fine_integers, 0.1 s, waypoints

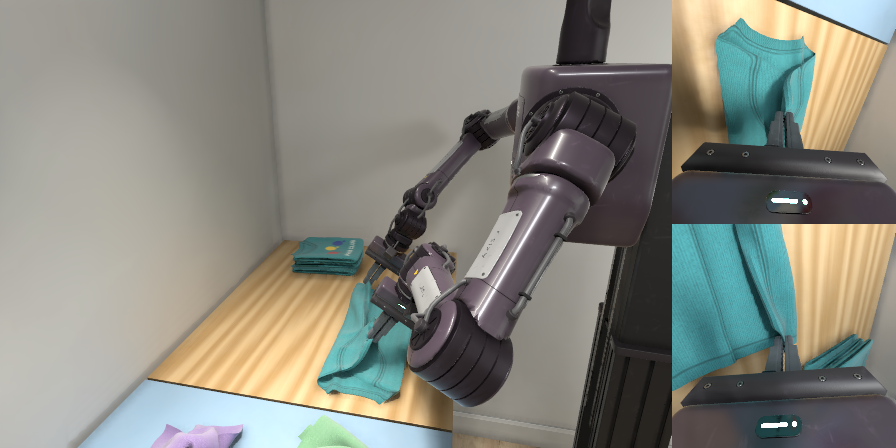R 476 -223 41, 53 5 -84, 84 7 54, 3. L 375 78 76, 54 4 -84, 84 8 54, 3. Base. Camera 165 847 610, 33 -88 -34, -94 -34 -3
47583,-22340,4067,18301,19888,5867,270,37539,7787,7573,18152,19847,5809,274,0,0,0

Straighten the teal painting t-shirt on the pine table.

47208,-22409,3290,17926,19495,6335,0,36598,7753,5149,17900,19571,6181,0,-3,3,3
